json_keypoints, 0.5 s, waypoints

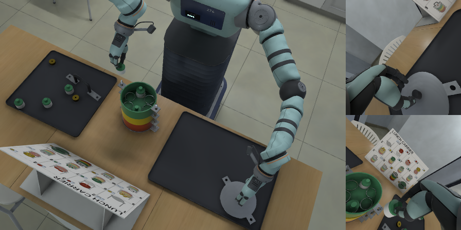R 540 -157 268, 0 -1 -100, 99 -14 0, 3, tips 13 29 104, 13 50 105, 6 38 53. L 716 406 63, 0 0 -100, -98 17 0, 30, tips 13 -18 104, 20 -61 105, 5 -61 105. Base. Camera 1118 222 1125, -48 -13 -87, -40 91 8
{"right": {"points": [540.7, -155.6, 388.3, 528.9, -154.9, 268.3, 551.3, -158.2, 268.2], "thumb": [12.7, 28.5, 104.0], "index": [13.2, 49.7, 105.3], "middle": [5.6, 37.7, 53.0]}, "left": {"points": [715.3, 405.3, 183.5, 691.0, 410.1, 63.4, 740.2, 401.5, 63.5], "thumb": [12.8, -18.0, 104.5], "index": [20.1, -60.6, 105.2], "middle": [5.2, -60.5, 105.0]}, "base": [0.0, 0.0, 0.000]}

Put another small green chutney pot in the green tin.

{"right": {"points": [573.1, -49.2, 394.4, 563.3, -48.9, 274.4, 583.2, -50.9, 274.4], "thumb": [13.6, 39.4, 100.4], "index": [15.1, 38.0, 101.3], "middle": [5.6, 37.7, 52.9]}, "left": {"points": [715.3, 405.7, 183.3, 691.0, 410.5, 63.3, 740.1, 401.9, 63.4], "thumb": [12.6, -17.8, 104.5], "index": [20.1, -60.1, 105.4]}, "base": [-0.1, -0.1, 0.000]}
